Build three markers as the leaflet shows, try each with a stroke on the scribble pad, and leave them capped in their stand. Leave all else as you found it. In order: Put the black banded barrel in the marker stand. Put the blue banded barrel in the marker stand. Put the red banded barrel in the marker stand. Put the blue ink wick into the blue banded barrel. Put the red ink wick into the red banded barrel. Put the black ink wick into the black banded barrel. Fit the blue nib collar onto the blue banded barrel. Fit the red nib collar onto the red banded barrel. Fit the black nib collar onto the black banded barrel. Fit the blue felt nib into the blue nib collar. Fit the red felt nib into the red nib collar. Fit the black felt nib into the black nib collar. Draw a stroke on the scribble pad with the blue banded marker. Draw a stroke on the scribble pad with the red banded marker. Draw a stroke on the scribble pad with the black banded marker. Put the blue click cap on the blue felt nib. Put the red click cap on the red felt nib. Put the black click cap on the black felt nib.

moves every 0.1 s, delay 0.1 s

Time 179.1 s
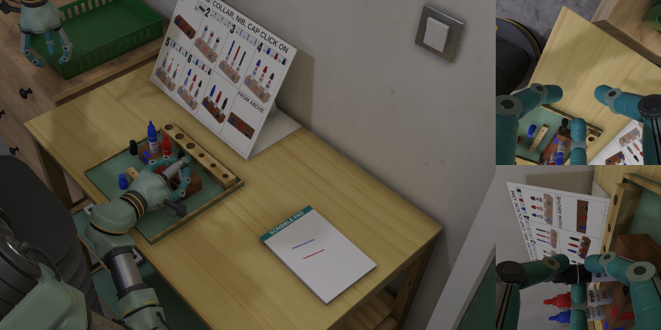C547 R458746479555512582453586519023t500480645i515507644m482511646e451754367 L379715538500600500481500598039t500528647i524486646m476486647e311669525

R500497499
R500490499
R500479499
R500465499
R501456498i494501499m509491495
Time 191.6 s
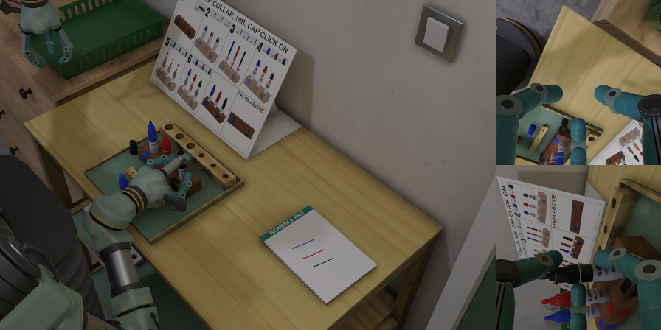C547 R458745478554520581453588509039t500472646i524514646m476514646e447756367 L379715538500600500481500598039t500528647i524486646m476486647e311669525

R489480480 L524514467t500495500i496502500
R492479482 L529520460t500496500i496502500m504502500
R499480485 L532523457t500497499i496502499m505503498
R512481483501498501500 L532525457t500498500i498501500m501501500
R524481477502495501500 L532526457t500497499i497502499m504502499
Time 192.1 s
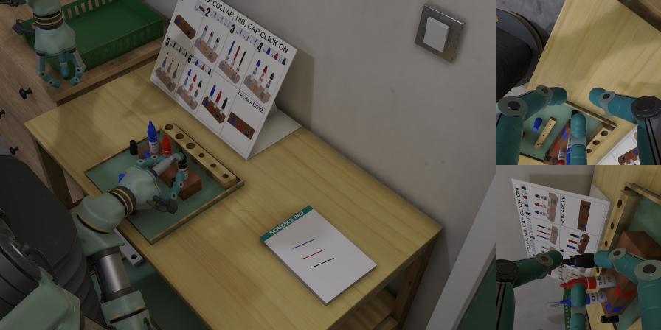C547 R455737471554520581453588509039t500472646i524514646m476514646e445757365 L390722524500600500481500598026t500521646i519489646m482490647e321673527

R536479470502492501500 L532526456t500501500i501500500m499499500
R541477466502491501500 L533525455t500500501i500500501m499499500
R544476464502491501500 L533525456t500501501
R544476463503491501500 L532525456
R544476463503491501500 L531526457
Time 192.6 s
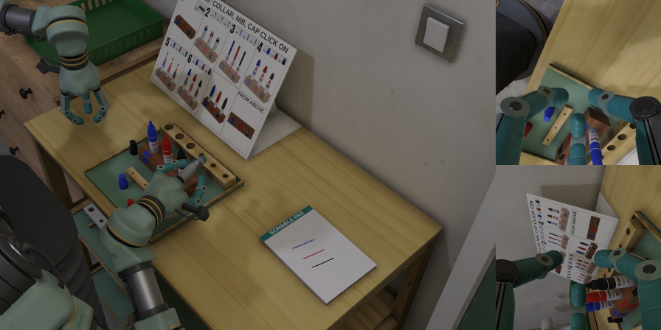C547 R469728459545519587451587506039t500472646i524514646m476514646e464746348 L405734505500600500481500598025t500521647i518490647m483490646e339681528

R543476464503491501500 L531526457
R542478465502490501500 L529525459
R539481468502490501500 L526524463
R530487474 L520520473
R520493482 L513516482
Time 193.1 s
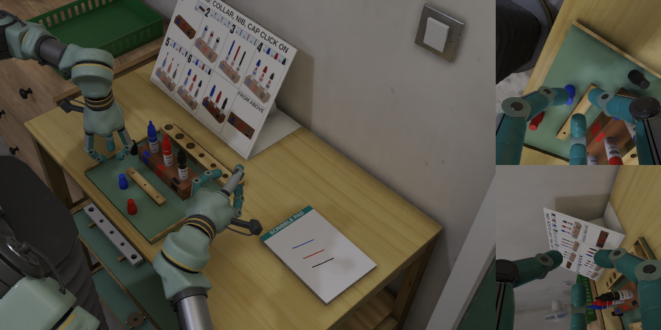C547 R490718442530516594448586502039t500472646i524514646m476514646e481715316 L420747485500600500481500598025t500521647i518490647m482490646e362693523

R509497491501499500500 L506509492
hold
R499499500
L498499500
hold
